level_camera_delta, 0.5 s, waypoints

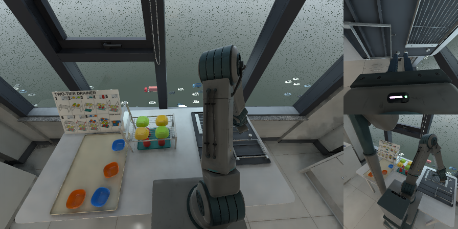R 417 658 464, 45 87 22, -26 -11 96, 15. Base. Camera 790, 0 75 66, 100 0 0

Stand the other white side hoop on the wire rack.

R561548483488525491500 B500500500
